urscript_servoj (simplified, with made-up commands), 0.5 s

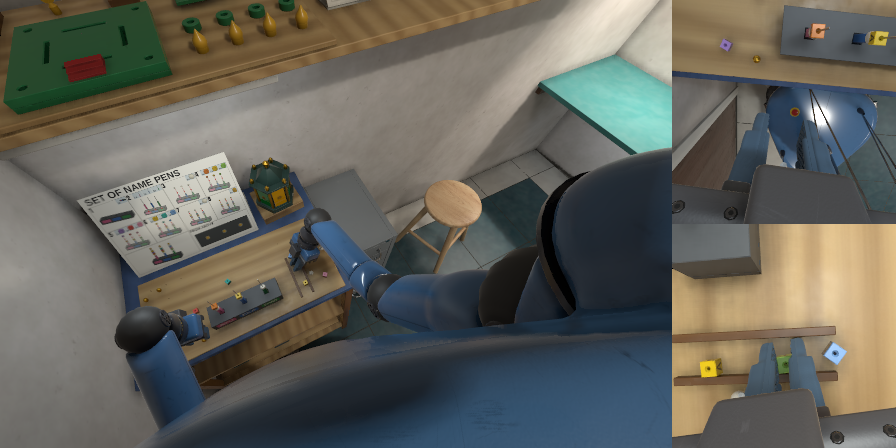R joints -13 15 62 27 -77 -95, 476 -25 28, -9 43 -90, 98 21 0, 14. L joints 9 -21 134 1 -107 -9, 312 250 198, 11 0 -99, 0 -100 0, 28. Torso joints 768. Base. Camera 93 -23 927, 47 -18 -87, -35 -94 0
right: servoj([-0.2233, 0.2538, 1.0768, 0.4661, -1.3493, -1.6651])
right: rq_move(218)
left: servoj([0.1619, -0.3665, 2.3412, 0.0172, -1.8703, -0.1521])
left: rq_move(180)
set_torso([0.768])
set_base([0.000, 0.000, 0.0000])

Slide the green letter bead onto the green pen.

right: servoj([-0.2791, 0.1840, 1.3558, 0.4512, -1.5021, -1.5052])
right: rq_move(229)
left: servoj([0.1638, -0.3672, 2.3416, 0.0178, -1.8699, -0.1538])
set_base([0.000, 0.000, 0.0003])
